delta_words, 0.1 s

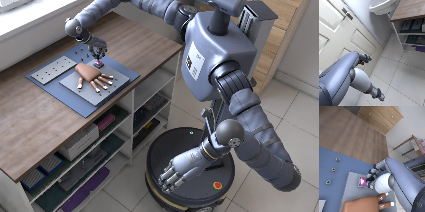R -223 947 1209, 1 100 -1, 82 0 57, 5, tips 14 37 124, 24 57 125, 7 57 126, -10 43 56, -22 42 51. L 131 800 472, 0 100 0, 95 0 31, 96, tips 15 12 123, 21 -106 124, 4 -106 125, -13 -107 122, -28 -104 102. Base. Camera 1032, 6 73 69, 100 -8 0

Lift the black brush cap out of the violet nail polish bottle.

R right 1 up 11 tipaway 0 close 5t501514495i498494498m499492497r500500500l501500500 L right 0 B500500500
